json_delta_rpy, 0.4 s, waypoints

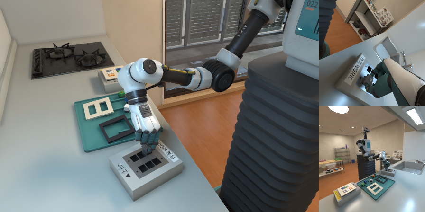R 522 -139 80, 19 4 -98, -7 100 3, 13, tips 15 27 124, 15 65 125, 7 45 63, -10 43 56, -22 42 51. Base. Camera 768 357 616, -42 -71 -57, -86 51 0

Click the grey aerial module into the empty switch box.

{"arm": {"position": {"x": -0.1, "y": 0.3, "z": -2.3}, "grip": 0.00, "thumb": {"thumb_x": 0.8, "thumb_y": 9.2, "thumb_z": -2.0}, "index": {"index_x": 1.2, "index_y": -9.1, "index_z": -2.3}, "middle": {"middle_x": 0.0, "middle_y": 0.0, "middle_z": 3.1}, "ring": {"ring_x": 0.0, "ring_y": -0.9, "ring_z": 3.0}, "little": {"little_x": 1.0, "little_y": -1.0, "little_z": 2.0}}, "base": {"forward": -0.2, "left": -0.3, "turn_left": 0.0}}
